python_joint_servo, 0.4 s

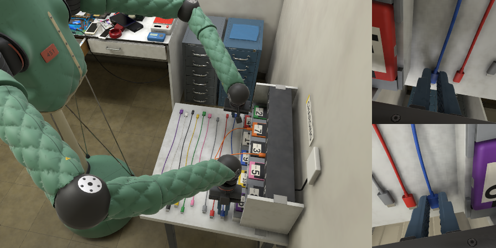R joints 87 36 -118 87 -104 73 -36, 836 -285 26, 2 -31 -95, 100 7 0, 15. L joints 70 34 -93 88 -117 90 -33, 822 202 26, 0 31 -95, -100 1 0, 11. Torso joints 798. Base. Camera 842 -772 1080, -17 63 -76, 97 23 -3
right.servo_j([1.517, 0.635, -2.063, 1.525, -1.821, 1.281, -0.636])
right.gripper.move(0.015)
left.servo_j([1.228, 0.599, -1.623, 1.532, -2.035, 1.572, -0.579])
left.gripper.move(0.011)
torso.move(0.798)
base.move(0.000, 0.000, 0.000)

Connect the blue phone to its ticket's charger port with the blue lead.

right.servo_j([1.564, 0.722, -2.105, 1.752, -1.893, 1.292, -0.576])
right.gripper.move(0.000)
left.servo_j([1.227, 0.675, -1.643, 1.754, -2.063, 1.607, -0.524])
left.gripper.move(0.000)
